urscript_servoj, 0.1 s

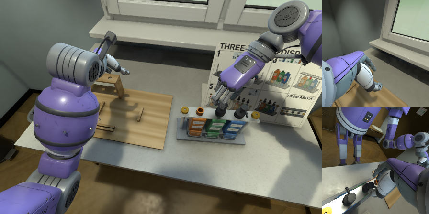R joints 111 52 -96 92 125 -80 -89, 439 -183 215, 0 0 -100, -54 84 0, 38, tips 16 21 124, 24 73 125, 6 73 125, -10 40 66. L joints 42 13 -11 127 1 -93 72, 538 157 244, 44 -44 -78, -71 -71 0, 27, tips 15 -18 124, 15 -76 126, 7 -44 74, -10 -40 66. Torso joints 455. Base. Head 3 54. Camera 148 4 571, 58 3 -81, 5 -100 0
servoj([1.9307, 0.9149, -1.6680, 1.6031, 2.1893, -1.3953, -1.5584]) # right
rq_move(155) # right
set_thumb([0.016, 0.021, 0.124]) # right
set_index([0.024, 0.073, 0.125]) # right
set_middle([0.006, 0.073, 0.125]) # right
set_ring([-0.010, 0.040, 0.066]) # right
servoj([0.7289, 0.2195, -0.1873, 2.2122, 0.0111, -1.6248, 1.2625]) # left
rq_move(184) # left
set_thumb([0.015, -0.018, 0.124]) # left
set_index([0.015, -0.076, 0.126]) # left
set_middle([0.007, -0.044, 0.074]) # left
set_ring([-0.010, -0.040, 0.066]) # left
set_torso([0.455])
set_base([0.000, 0.000, 0.0000])
set_head([0.0507, 0.9479])

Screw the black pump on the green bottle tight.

servoj([1.9075, 0.9057, -1.7096, 1.5841, 2.1940, -1.3532, -1.6019]) # right
set_thumb([0.015, 0.021, 0.124]) # right
set_index([0.024, 0.074, 0.125]) # right
servoj([0.7315, 0.2194, -0.1869, 2.2140, 0.0116, -1.6276, 1.2621]) # left
rq_move(185) # left
set_middle([0.007, -0.044, 0.073]) # left
set_head([0.0491, 0.9461])
